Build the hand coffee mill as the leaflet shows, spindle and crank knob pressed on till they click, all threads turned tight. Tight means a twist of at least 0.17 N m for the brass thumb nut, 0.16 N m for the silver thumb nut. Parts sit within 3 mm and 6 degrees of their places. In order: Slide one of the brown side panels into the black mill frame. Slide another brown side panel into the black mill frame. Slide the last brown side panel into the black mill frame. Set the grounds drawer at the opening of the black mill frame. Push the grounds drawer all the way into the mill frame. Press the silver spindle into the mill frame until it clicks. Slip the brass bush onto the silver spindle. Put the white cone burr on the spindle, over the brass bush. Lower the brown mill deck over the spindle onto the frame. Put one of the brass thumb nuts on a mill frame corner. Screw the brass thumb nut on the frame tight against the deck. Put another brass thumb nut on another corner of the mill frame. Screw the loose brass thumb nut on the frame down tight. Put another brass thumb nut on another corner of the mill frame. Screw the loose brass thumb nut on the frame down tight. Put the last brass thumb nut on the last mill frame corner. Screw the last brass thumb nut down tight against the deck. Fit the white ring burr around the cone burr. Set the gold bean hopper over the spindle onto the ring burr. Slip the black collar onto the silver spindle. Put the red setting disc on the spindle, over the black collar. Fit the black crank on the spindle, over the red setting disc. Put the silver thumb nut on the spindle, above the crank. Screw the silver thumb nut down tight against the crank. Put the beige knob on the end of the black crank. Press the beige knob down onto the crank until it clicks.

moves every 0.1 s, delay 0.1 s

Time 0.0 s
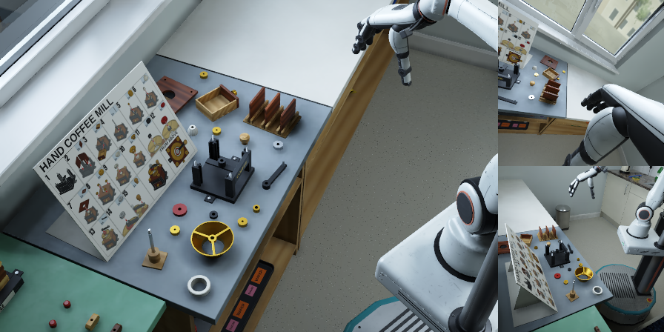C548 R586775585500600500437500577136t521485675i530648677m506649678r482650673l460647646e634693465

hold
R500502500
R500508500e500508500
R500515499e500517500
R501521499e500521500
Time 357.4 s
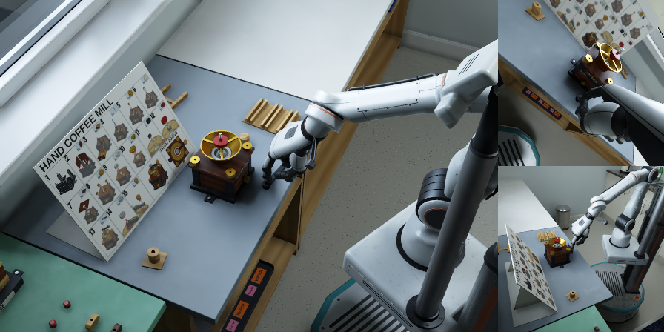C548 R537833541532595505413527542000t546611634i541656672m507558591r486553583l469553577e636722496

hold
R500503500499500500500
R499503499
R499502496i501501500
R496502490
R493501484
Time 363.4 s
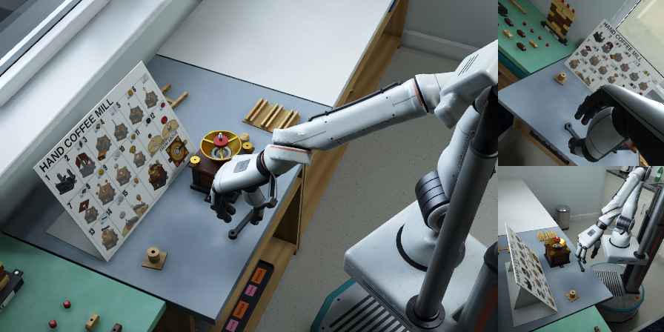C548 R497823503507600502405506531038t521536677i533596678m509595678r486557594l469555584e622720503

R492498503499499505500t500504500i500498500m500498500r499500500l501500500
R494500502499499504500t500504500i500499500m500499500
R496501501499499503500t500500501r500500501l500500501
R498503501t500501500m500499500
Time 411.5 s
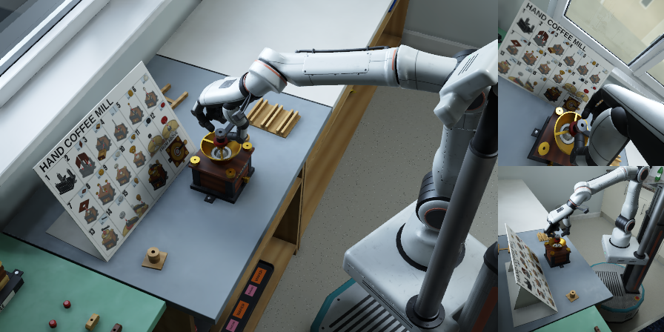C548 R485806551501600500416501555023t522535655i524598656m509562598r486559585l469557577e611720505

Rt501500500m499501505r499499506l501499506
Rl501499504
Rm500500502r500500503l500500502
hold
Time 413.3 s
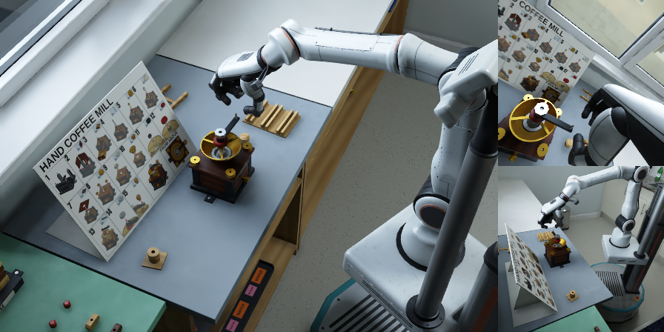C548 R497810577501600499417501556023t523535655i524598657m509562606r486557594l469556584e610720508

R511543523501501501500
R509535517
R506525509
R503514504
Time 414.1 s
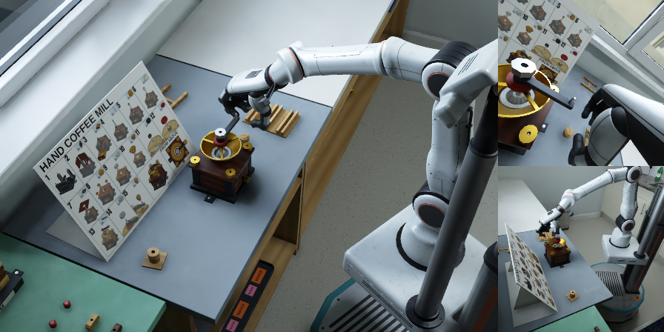C548 R500827585500600500417500557023t523535655i524598657m509562606r486557594l469556584e605721513

hold
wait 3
R500506500
R500513500
R500522500
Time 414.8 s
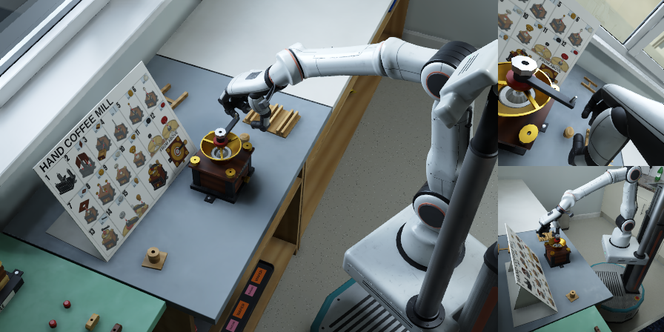C548 R500830585500600500417500556023t523535655i524598657m509562606r486557594l469556584e603721513

R499528500
R500528500
R501523499
R501515500
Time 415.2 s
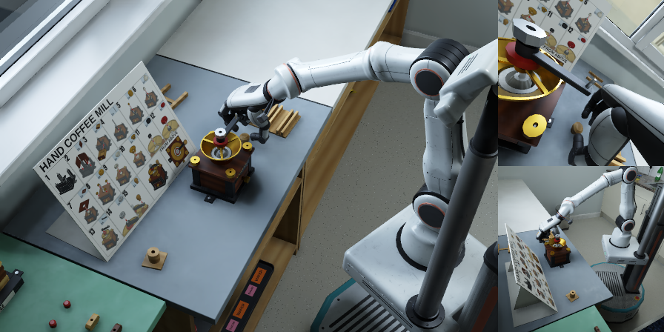C548 R500842585500600500417500556023t523535655i524598657m509562606r486557594l469556584e599722517

R501509500
R501504500
hold
hold
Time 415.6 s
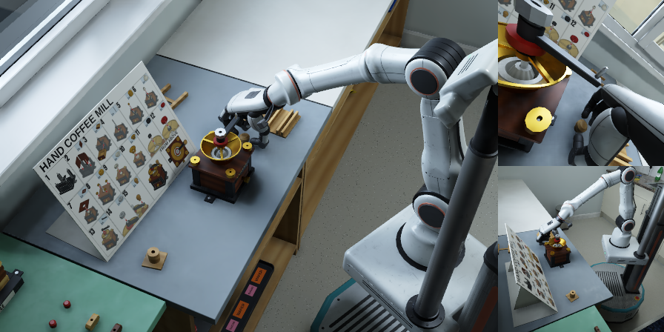C548 R500845585500600500417500556023t523535655i524598657m509562606r486557594l469556584e597723518

Rt501503500i501497500
Rt501505500i501495500
Rt501505500i501495500
Ri500495500
Rt500502500i500495500
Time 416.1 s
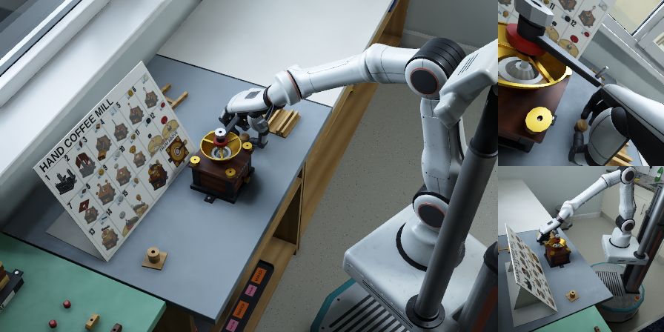C548 R500845585500600500417500557016t524540655i525593657m509562606r486557594l469556584e598723518

Ri500495500
Rt500502500i501495500
Rt500503500i501494500
Rt500499499i500499499
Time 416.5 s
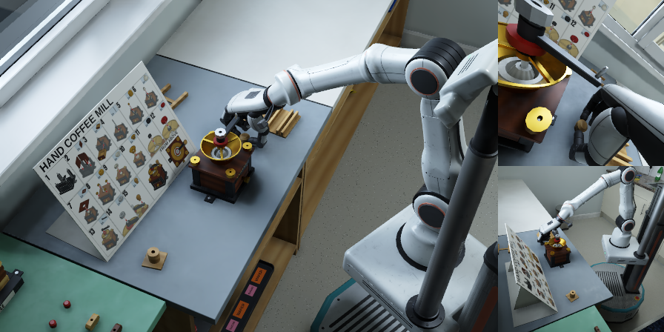C548 R500845585500600500417500557012t524542655i525588657m509562605r486557594l469556584e598723518

Rt500502499i500497498m500500498r500500499l501500499
Rt501506498i501495497m500499495r500500496l501501496
Rt501507498i501493497r500500496
Ri501494497m500500495r500500496l501501496
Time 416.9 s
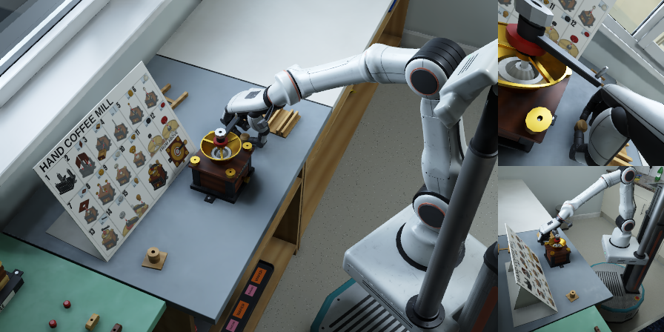C548 R500845585500600500417500557010t525543654i525587656m509561602r486557591l470556581e598723518

Rt501508497i501492497m500500495r500500496l501501497
Rm500500496r500501496l501501497
Rm500500496r500501496l500501497
Rt500507498m500500496r500501496l500501497
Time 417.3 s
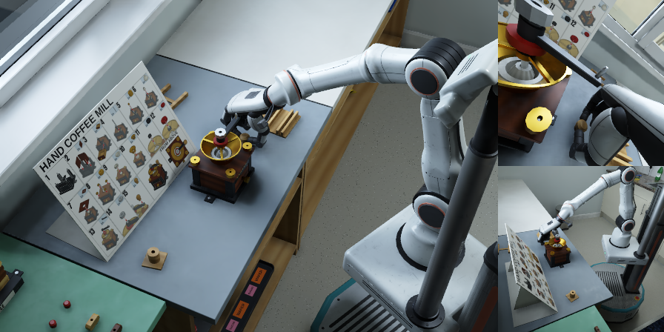C548 R500845585500600500418500557009t525543654i525586656m509561596r486558586l470558577e598723518

R501498500m500500496r500501496l500501497
R501493500m500501496r499501496l500501497
R501486499500502500500
R500477497500506500500m500502498r499502498
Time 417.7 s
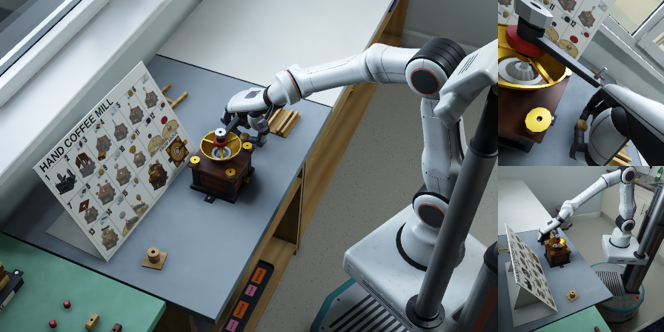C548 R500843585500600500418500557010t524543654i525586657m509562591r486559581l469559573e599722517

R499469495500510500500
R499460494500514500500
R498452493501517500500
R498448493501518500500
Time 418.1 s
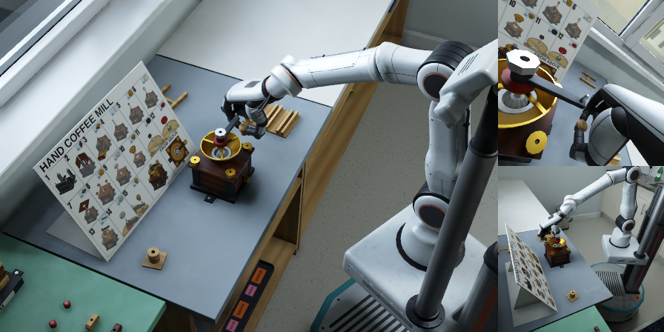C548 R499828583499600500429500570010t524543654i525586657m509564589r485560580l469559573e605720510

R498448493500519499500
R498448493500519499500
R498450493500518499500
R498456492500518499500
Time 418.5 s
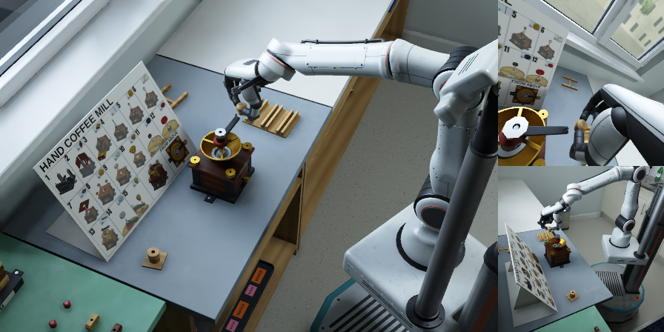C548 R498806580499600501452499588010t524543654i525586657m509564589r485560580l469559573e609720507

R497463492500518499500
R497472492499518499500
R498481492499518499500
R498490493500519499500
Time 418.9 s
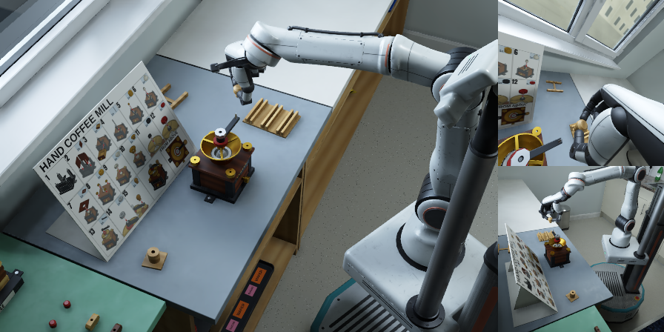C548 R497791577499600501478499598010t524543654i525586657m509564589r485560580l469559573e605720507

R497498493500518499500
R497504493499518499500
R498506492499518499500
R498507492499518499500
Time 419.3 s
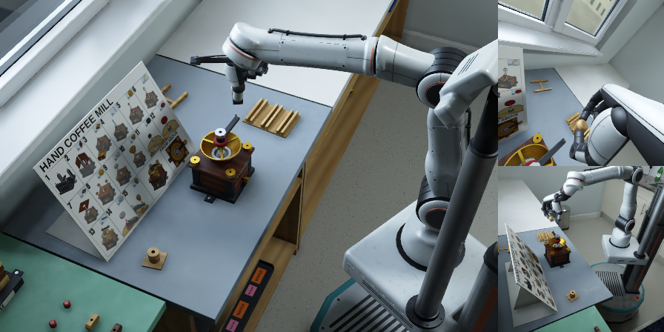C548 R495790574499600502507498600010t524543654i525586657m509564589r485560580l469559573e596722509

R498506492499518499500
R498506493499517499500
R498506494500515499500
R499506496500511499500
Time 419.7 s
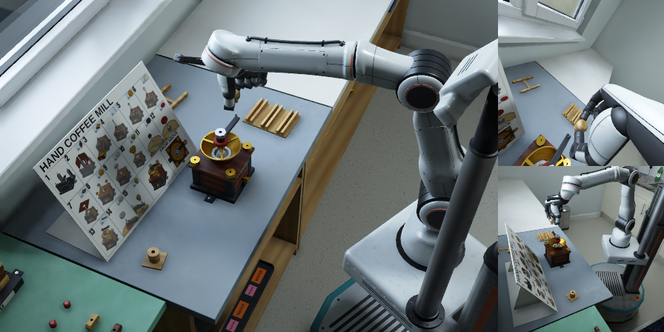C548 R494793571500600502533498594010t524543654i525586657m509564589r485560580l469559573e587725511

R500506498499507499500
R501505499
R501504500
R502502500
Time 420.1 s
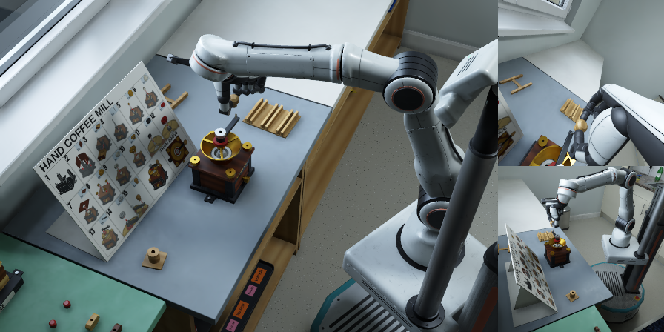C548 R494796570501600501541498591010t524543654i525586657m509564589r485560580l469559573e584726511

hold
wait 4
R501499500
hold
hold
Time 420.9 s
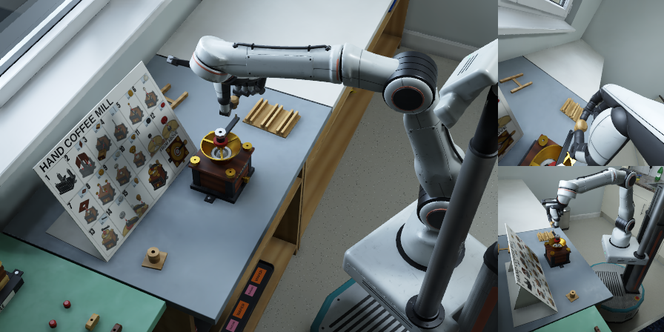C548 R494796570501600501541498591010t524543654i525586657m509564589r485560580l469559573e584726511

R502503499
R502507499
R502509499500500501500
R502508499
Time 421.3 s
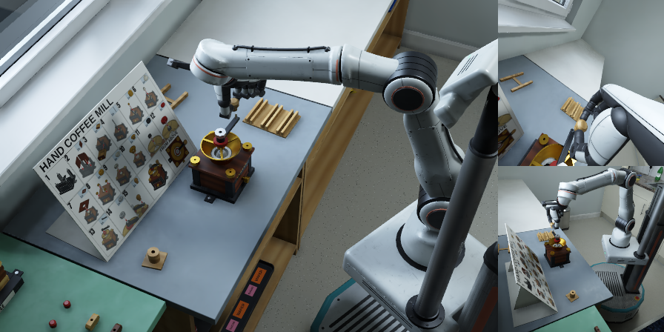C548 R494799569501600501541499591010t524543654i525586657m509564589r485560580l469559573e584726511

R503505500
R503505500
R503504501
R503503501
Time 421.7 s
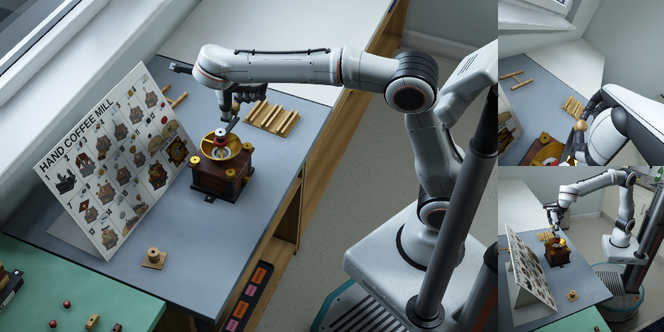C548 R494802569500600501541499591010t524543654i525586657m509564589r485560580l469559573e585726511

R502501500
R501501500
hold
hold
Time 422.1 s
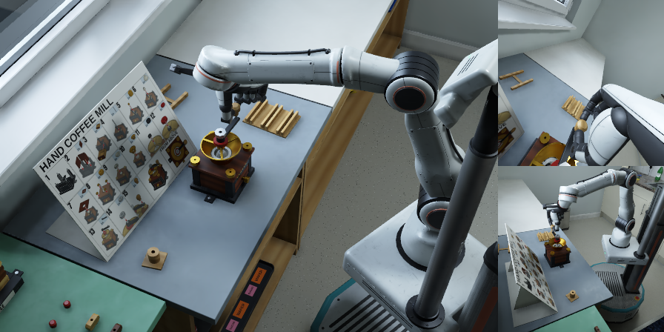C548 R494802570500600501541499591010t524543654i525586656m509564589r485560580l469559573e585726511

hold
R502498500
R503497501
hold
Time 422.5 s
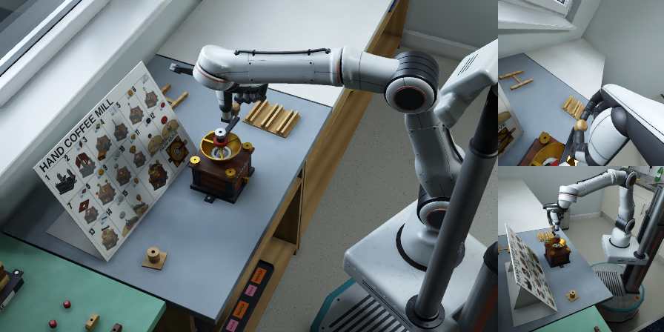C548 R495802570500600501541499591010t524543654i525586657m509564589r485560580l469559573e585726511

hold
R501500500
R501501500
R501502500
